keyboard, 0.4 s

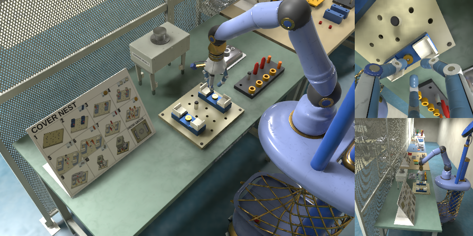R 156 1035 1064, 1 100 -1, 33 1 94, 30, tips 0 -23 146, 20 11 146, -20 12 147. Base. Camera 1146, 0 76 65, 100 0 0

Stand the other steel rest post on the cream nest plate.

> d85 r1 w63 e8 j1
